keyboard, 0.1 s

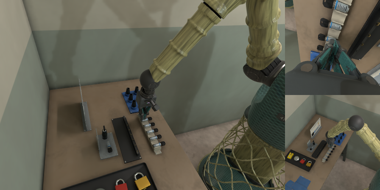R 53 619 638, -5 99 13, -94 0 -34, 0. Base. Camera 676, 5 61 79, 100 -9 0

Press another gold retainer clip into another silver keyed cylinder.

> w1
